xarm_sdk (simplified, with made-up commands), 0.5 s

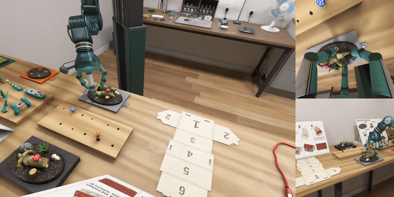R 204 315 53, -3 5 -100, -27 -96 -4, 50, tips 0 -35 153, 25 14 151, -32 18 153. Base. Camera 307 887 477, -42 -62 -66, -85 52 5
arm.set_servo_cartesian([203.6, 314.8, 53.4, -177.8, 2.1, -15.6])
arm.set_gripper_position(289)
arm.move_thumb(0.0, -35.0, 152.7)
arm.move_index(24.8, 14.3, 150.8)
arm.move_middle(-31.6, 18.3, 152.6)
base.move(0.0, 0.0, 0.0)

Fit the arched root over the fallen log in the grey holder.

arm.set_servo_cartesian([203.9, 316.8, 40.8, -179.7, -0.4, -15.6])
arm.set_gripper_position(203)
arm.move_thumb(0.0, -28.2, 151.6)
arm.move_index(24.2, 13.8, 150.8)
arm.move_middle(-23.9, 13.4, 150.7)
base.move(0.2, 0.0, 0.0)
